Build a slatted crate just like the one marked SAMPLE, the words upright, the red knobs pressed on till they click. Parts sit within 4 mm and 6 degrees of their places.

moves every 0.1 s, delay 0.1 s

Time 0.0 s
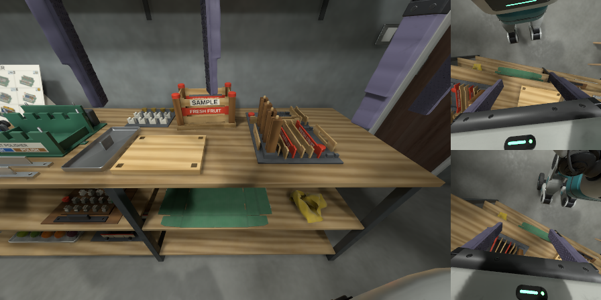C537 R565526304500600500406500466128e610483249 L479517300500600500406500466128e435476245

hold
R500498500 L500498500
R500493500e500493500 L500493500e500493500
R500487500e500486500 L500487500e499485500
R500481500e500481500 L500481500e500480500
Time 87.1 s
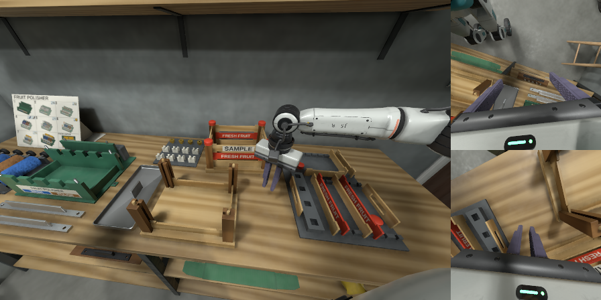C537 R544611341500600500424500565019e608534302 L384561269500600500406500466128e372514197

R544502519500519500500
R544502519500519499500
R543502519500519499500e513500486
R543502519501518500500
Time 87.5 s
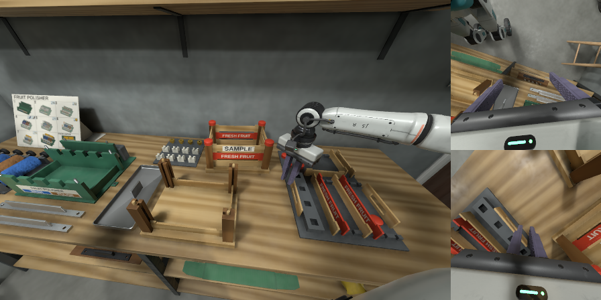C537 R564612350500600499446501584019e615535296 L384561269500600500406500466128e372514198

R543502519501518500500
R544503518500519499500
R544503519500519499500
R544502519500518499500
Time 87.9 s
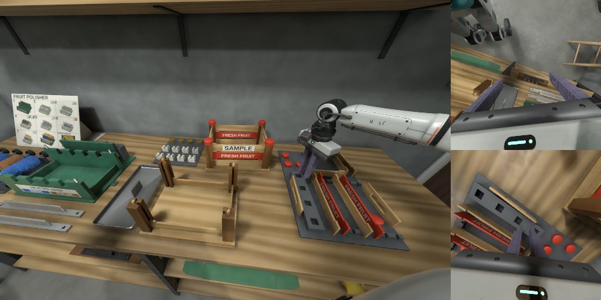C537 R583612358500600499473500596019e618536292 L384560269500600500406500466128e372514198

R544502519500518500500
R542502518501518500500
R539502517501517499500e496497505
R533502515500514499500
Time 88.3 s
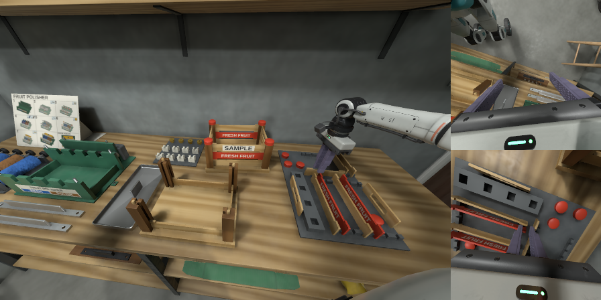C537 R602614366499600499500501600019e618537293 L384560269500600500406500466128e372514198

R526502512500511499500
R518503507501507499500
R510502505501504499500
R505500503
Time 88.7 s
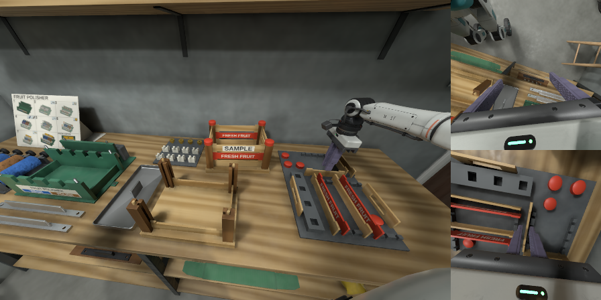C537 R611615369500600499512501599019e616537295 L384561269500600500406500466128e372514198

R501500501500501500500
hold
hold
R500506501
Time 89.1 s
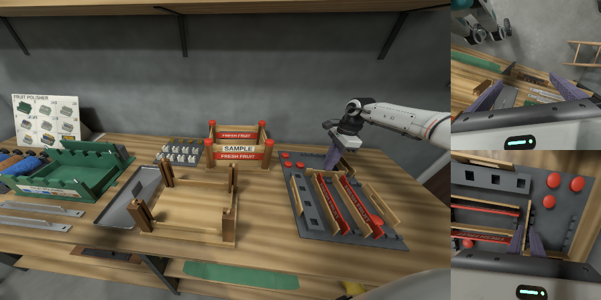C537 R611615370500600499513501599019e615537296 L384561269500600500406500466128e372514198

R499513502501500499500
R499517502
R500516501
R500513500
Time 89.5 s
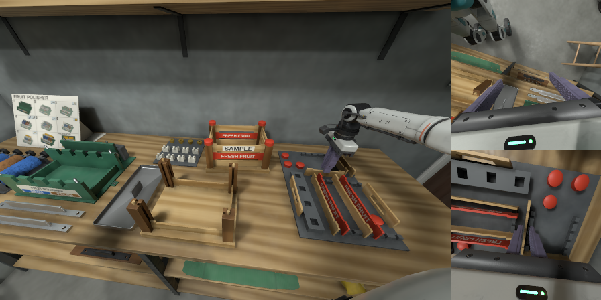C537 R611621370501600500513500599019e615539297 L384561269500600500406500466128e372514198

R500508500
R500504499
hold
hold
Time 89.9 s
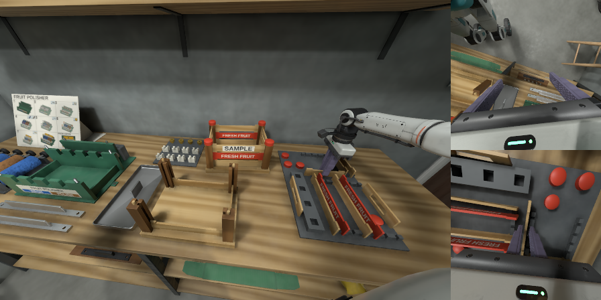C537 R611624370500600500513500599019e615540297 L384561269500600500406500466128e372514198

R500500501500500500481
hold
R500500500
hold
hold
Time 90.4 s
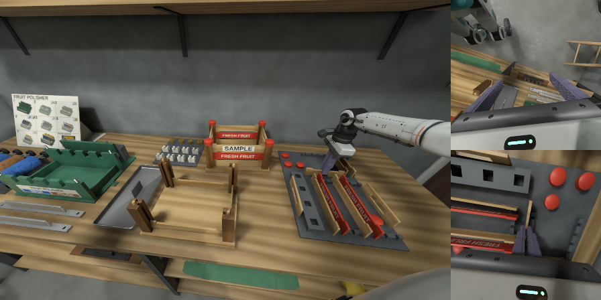C537 R611624370501600500513500599005e614540297 L384561269500600500406500466128e372514198

hold
R500492500
R500483500
R500477500
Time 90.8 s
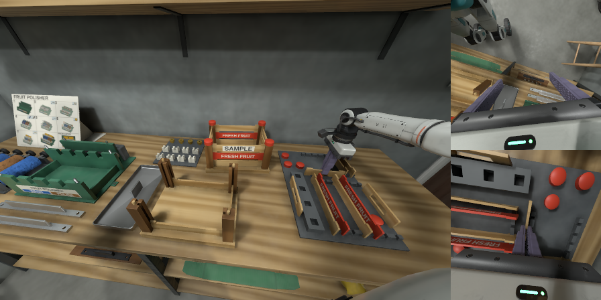C537 R611621370500600500513500599005e615539296 L384561269500600500406500466128e372514197

R499474499
R493467498499498500500
R485461497499496500500
R470468494500492500500
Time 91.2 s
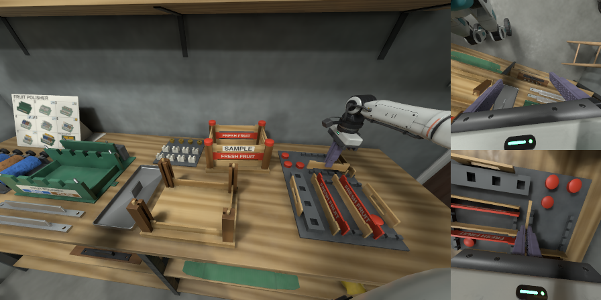C537 R609608370500600500511500599005e616535295 L384561269500600500406500466128e372514198

R456480491500488500500
R450485489499487500500e497493502
R449486489499486500500e494491505
R449487489499486501500e491491508
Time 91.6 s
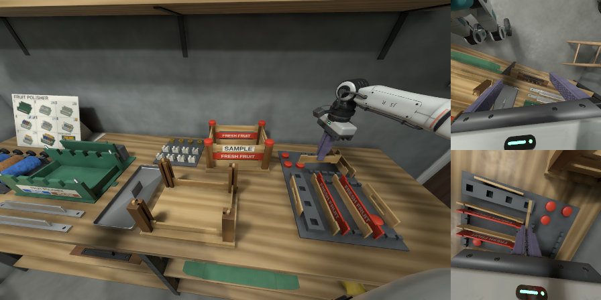C537 R590599366501600501493500600005e615532295 L384561269500600500406500466128e372514198

R448487489499487501500
R449487489500487501500
R449487489500486501500
R449486489499486500500
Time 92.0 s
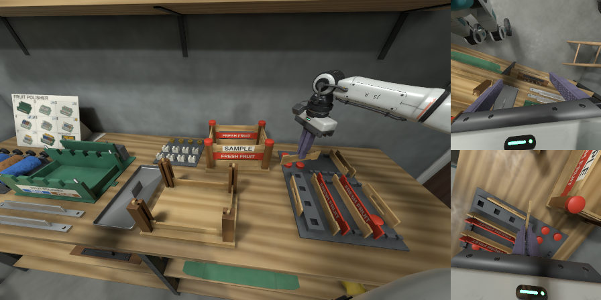C537 R567593361501600501473499596005e610529300 L384561269500600500406500466128e372514198

R449487490499486500500
R449487490500486501500
R449487489500487501500e475487514
R450486489500487500500
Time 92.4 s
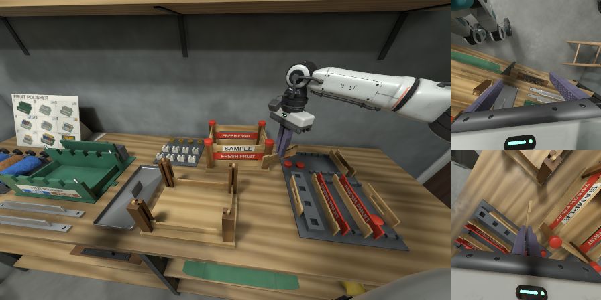C537 R544587356501600500453500588005e599524307 L384561269500600500406500466128e372514198

R449486490500486500500
R449488490500486501500
R449491489500486501500
R448493489500486501500
